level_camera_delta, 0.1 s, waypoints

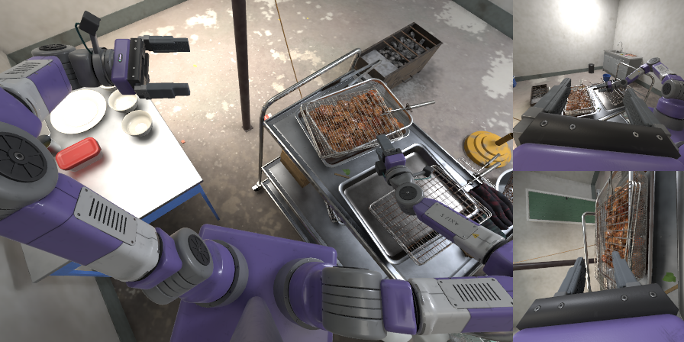R 413 731 415, -2 33 94, 29 91 -31, 48. L -145 374 388, 99 7 9, 8 12 -99, 94. Camera 927, 0 92 40, 100 0 0

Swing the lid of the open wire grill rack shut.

R502478492500498500526 L500499500
